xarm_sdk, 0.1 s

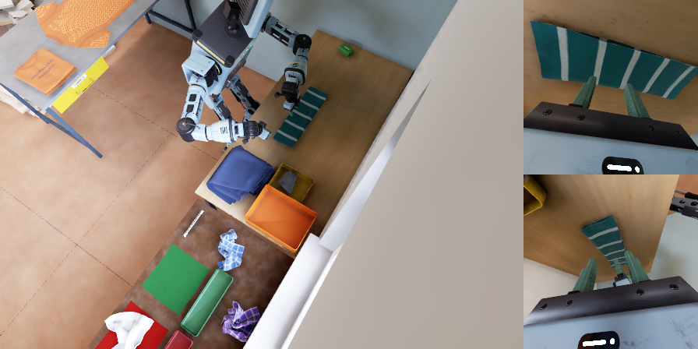R 469 -293 226, 8 56 -83, -99 14 0, 50. L 504 -39 127, 15 10 -98, -2 99 10, 51. Base. Camera 960 -1038 1725, -23 32 -92, 85 53 -3
right.set_servo_cartesian([469.1, -293.4, 225.9, -179.8, 34.3, -97.8])
right.set_gripper_position(384)
left.set_servo_cartesian([504.4, -39.4, 126.7, 174.3, 8.5, -179.7])
left.set_gripper_position(391)
base.move(0.0, 0.0, 0.0)

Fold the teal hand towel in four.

right.set_servo_cartesian([469.2, -293.9, 225.6, -180.0, 34.5, -97.9])
left.set_servo_cartesian([504.3, -39.6, 126.6, 174.3, 8.5, -179.7])
base.move(1.9, -10.6, 0.0)
